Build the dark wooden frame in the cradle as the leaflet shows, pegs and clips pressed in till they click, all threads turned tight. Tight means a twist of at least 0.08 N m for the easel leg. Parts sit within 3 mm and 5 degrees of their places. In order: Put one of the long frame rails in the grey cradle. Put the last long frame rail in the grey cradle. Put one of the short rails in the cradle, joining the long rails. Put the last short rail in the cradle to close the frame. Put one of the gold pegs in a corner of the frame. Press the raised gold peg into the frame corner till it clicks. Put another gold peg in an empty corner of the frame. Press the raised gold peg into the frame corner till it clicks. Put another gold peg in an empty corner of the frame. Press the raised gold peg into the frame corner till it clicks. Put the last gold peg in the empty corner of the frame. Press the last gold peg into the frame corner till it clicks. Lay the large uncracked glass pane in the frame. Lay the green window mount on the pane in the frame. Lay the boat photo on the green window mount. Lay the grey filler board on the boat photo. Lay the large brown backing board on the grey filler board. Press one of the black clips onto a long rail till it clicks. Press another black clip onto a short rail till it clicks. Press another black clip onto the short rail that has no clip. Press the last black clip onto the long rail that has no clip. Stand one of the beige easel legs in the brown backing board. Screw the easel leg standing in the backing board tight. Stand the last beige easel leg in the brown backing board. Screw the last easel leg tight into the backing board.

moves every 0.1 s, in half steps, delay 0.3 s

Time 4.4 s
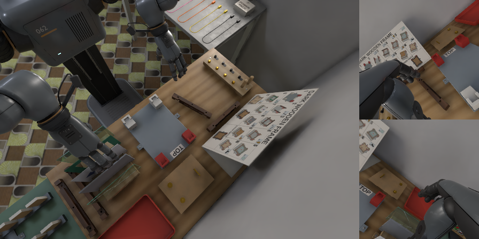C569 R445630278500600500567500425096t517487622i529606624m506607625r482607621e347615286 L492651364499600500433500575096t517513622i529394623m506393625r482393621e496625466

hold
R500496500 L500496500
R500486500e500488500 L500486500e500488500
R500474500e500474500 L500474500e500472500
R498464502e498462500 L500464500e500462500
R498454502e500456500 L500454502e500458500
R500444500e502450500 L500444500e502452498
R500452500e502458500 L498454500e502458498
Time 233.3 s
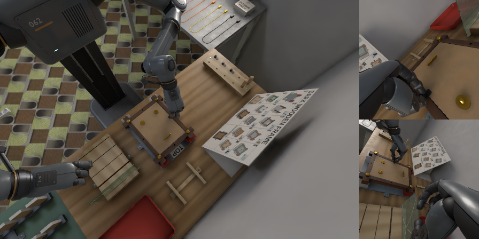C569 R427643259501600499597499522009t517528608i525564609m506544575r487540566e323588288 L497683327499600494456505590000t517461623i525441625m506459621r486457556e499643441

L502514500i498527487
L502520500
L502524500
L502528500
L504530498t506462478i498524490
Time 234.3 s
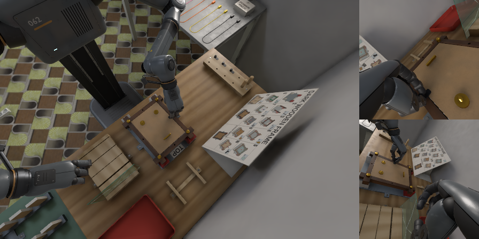C569 R426642260501600499597499522009t517528608i525564609m506544575r487540566e323588288 L497684327500600491458508590000t517460623i525441625m506460620r486457556e498643442

hold
hold
L502504498502498500500t503478491i499515495m500506496
L502502498t500498500i500501500m500501500
L502502498t500501500i500499500m500499500
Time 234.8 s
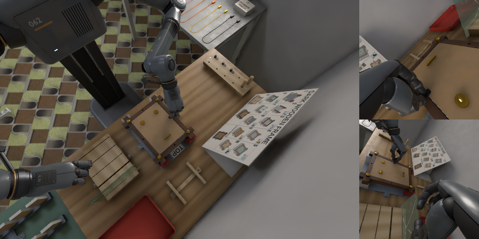C569 R426643259501600499597499522009t517528608i525564609m506544575r487540566e323588288 L497684327499600493458506590000t517459623i525440626m506460620r486457556e499643442

L502500498502502502500t500501500i500498500m500498500
L502496500t499500499i500498500m500498500
L500488500t499501499i500498500m500497500
L500478498t499507500i501494499m500486502r500501503
L500472498t499513500i501490498m500480503r500501505
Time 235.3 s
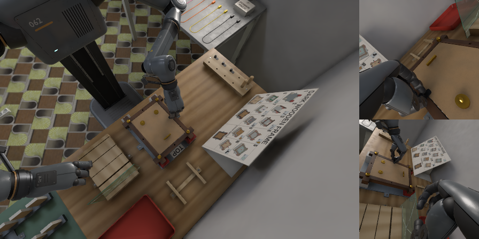C569 R427643259501600499597499522009t517528608i525564609m506544575r487540566e323588288 L497684327499600494457505590000t518462623i525438626m506458621r486457556e499643442

L500480500t499511501i501494499m500482503r500500506
Li500499500m500486502r500501506
Lm500492501r500501505
Lt500501500
L498496500t500501500m500497500r500501502
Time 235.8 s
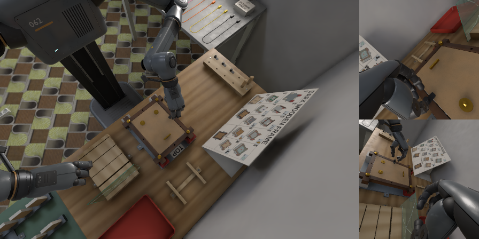C569 R427643259501600499597499522009t517528608i525564609m506544575r487540566e323588288 L497679327499600494458505590021t517472623i526429625m506440623r487458561e500641441

L498478500t500507500i501494500m500493500
L504458504500498500500m500493500
L522450520500486500500
L542454538500470500500
L560478556502458500500
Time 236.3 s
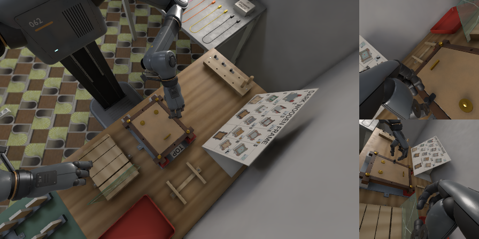C569 R427643259501600499597499522009t517528608i525564609m506544575r487540566e323588288 L497677327499600494458505590029t517475624i526430625m506431624r487460566e501640441

L572502564502452500500e494482544
L576516568502448500500
L576518568502446500500
L576520568502448502500
L576520566502448502500
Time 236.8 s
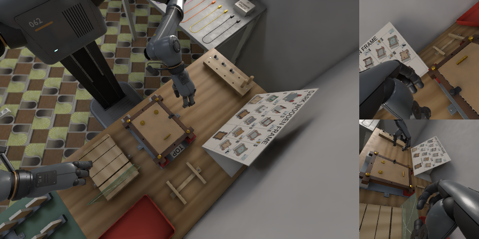C569 R427643259501600499597499522009t517528608i525564609m506544575r487540566e323588288 L509669338500600495433504575039t517481624i526425625m506425624r487460566e501635449

L574518566504448500500
L576518568504448500500e494496514
L576518568502448500500e496496512
L574518566502448500500e496502506
L574518566502448502500e498506500
